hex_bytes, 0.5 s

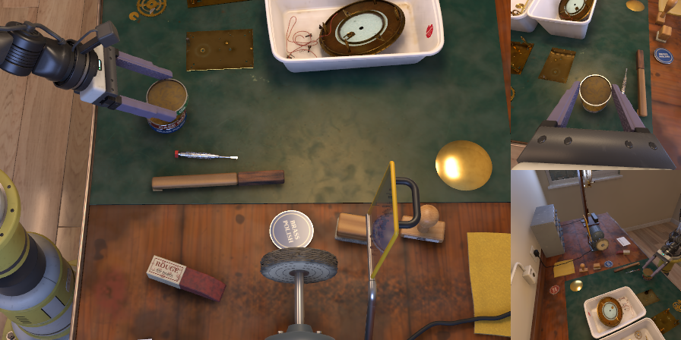R -186 1079 631, 71 70 9, 13 0 -99, 60. Camera 1146, -4 91 42, 100 5 0

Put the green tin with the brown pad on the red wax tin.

71B802865800800800062
